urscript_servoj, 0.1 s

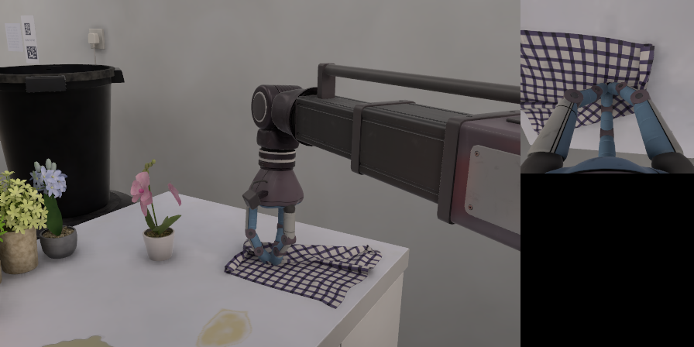R joints -16 123 123 4 -93 -7, 691 198 996, -7 5 -100, 92 39 -5, 0, tips 0 -7 147, 7 5 148, -6 3 146. Torso joints 761. Camera -77 369 1367, 94 -18 -28, -19 -98 0
servoj([-0.2732, 0.123, 0.123, 0.0707, -1.6292, -0.1294])
rq_move(255)
set_thumb([0.000, -0.007, 0.147])
set_index([0.007, 0.005, 0.148])
set_middle([-0.006, 0.003, 0.146])
set_torso([0.761])

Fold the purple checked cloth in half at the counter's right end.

servoj([-0.2734, 0.123, 0.123, 0.0701, -1.6299, -0.1282])
rq_move(241)
set_thumb([0.000, 0.008, 0.138])
set_index([-0.013, -0.008, 0.134])
set_middle([0.011, -0.006, 0.135])
